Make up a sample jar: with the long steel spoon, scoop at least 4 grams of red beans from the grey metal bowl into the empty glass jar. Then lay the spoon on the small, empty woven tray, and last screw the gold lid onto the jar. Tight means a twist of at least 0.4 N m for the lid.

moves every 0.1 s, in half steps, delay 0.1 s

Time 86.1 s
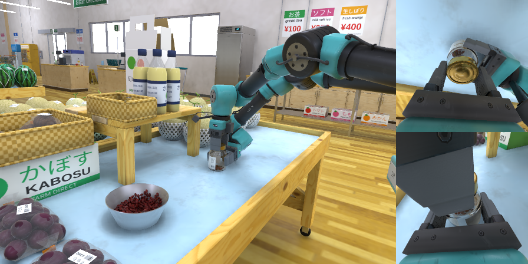C515 R520590495442519421419501559068 L521578497500600500550500587059

hold
hold
hold
R502500496502492501522 L500504500497506501517
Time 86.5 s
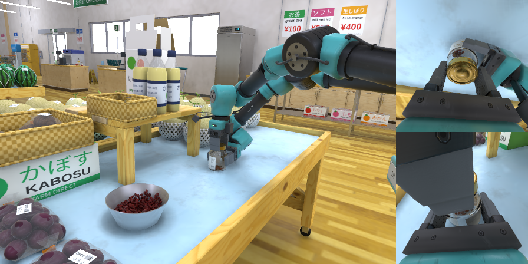C515 R520590495442519421419501559068 L521578497500600501552499586058

hold
hold
hold
L500498500
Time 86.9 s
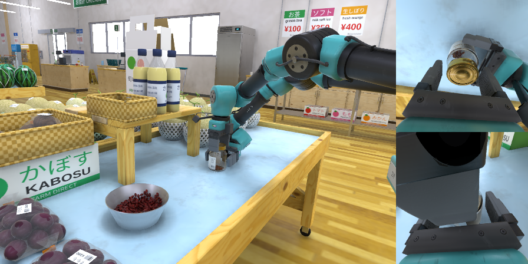C515 R520590495444519419418500557090 L521578497500600500554500584075

R504500506500500500500 L500492500
R509498513 L500482500
R518494524 L500466500
R522490532 L501454498
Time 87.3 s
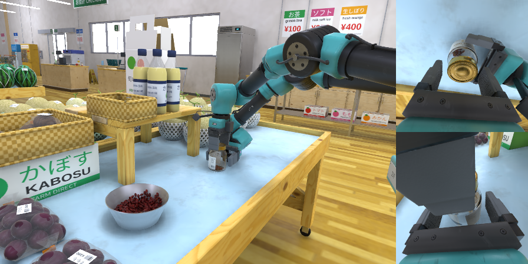C515 R522590497444519419418500557090 L521576497500600500554500584075

R526484539 L507446490
R529478542 L512440479
R531470543 L518440471
R527468537 L520448465
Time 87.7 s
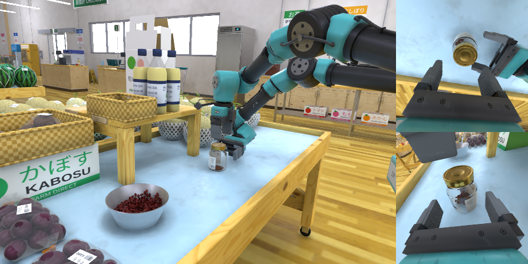C515 R528586506444519419418500557090 L523563494500600500554500584075

R520474529 L518460471
R513484519 L513472482
R505492509 L506488492
R501496503 L502496496
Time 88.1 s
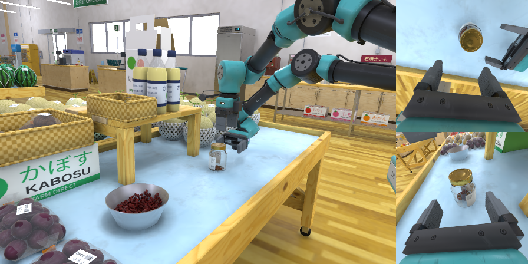C515 R532581511444519419418500557090 L526556489500600500554500584075

hold
hold
hold
hold
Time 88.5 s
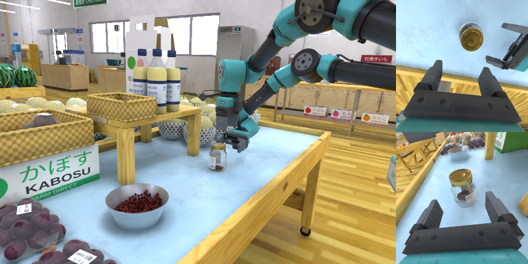C515 R532581511444519419418500557090 L526556488500600500554500584075

hold
hold
hold
hold
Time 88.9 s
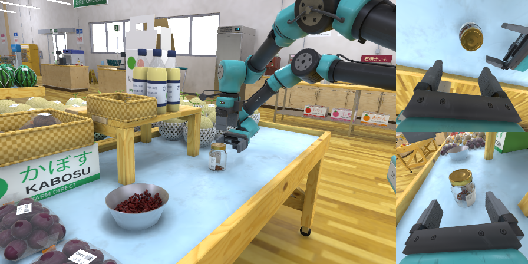C515 R532581511444519419418500557090 L526556488500600499554500584075

done
